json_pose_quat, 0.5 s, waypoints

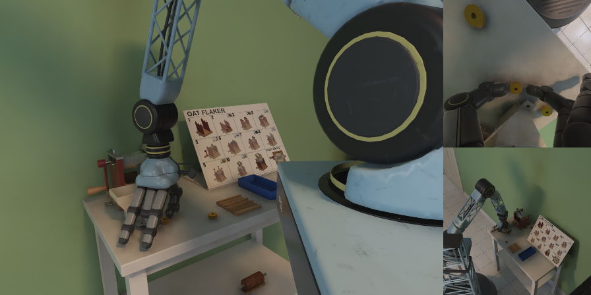R 438 -381 810, 0 0 -100, 25 97 0, 32, tips 0 -29 158, 30 124 157, 0 27 160, -30 124 157. Base. Camera 216 295 1155, 9 -97 -22, -100 -9 -4
{"arm": {"position": [0.438, -0.381, 0.810], "rotation": [0.001, 0.124, 0.992, 0.000], "gripper": 0.032, "thumb": [0.000, -0.029, 0.158], "index": [0.030, 0.124, 0.157], "middle": [0.000, 0.027, 0.160], "ring": [-0.030, 0.124, 0.157]}, "base": [0.000, 0.000, 0.000]}

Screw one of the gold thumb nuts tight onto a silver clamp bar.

{"arm": {"position": [0.438, -0.382, 0.804], "rotation": [0.002, 0.124, 0.992, -0.001], "gripper": 0.018, "thumb": [0.000, -0.022, 0.158], "index": [0.030, 0.125, 0.158], "middle": [0.000, 0.018, 0.160]}}
